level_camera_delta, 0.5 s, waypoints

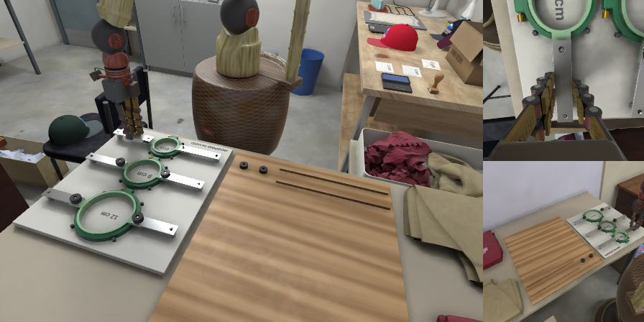R -319 500 730, 0 100 -1, -29 -1 -96, 25. Base. Camera 559, 3 64 77, 100 -4 0

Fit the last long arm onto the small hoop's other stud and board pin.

R500507500500500500513 B500500500
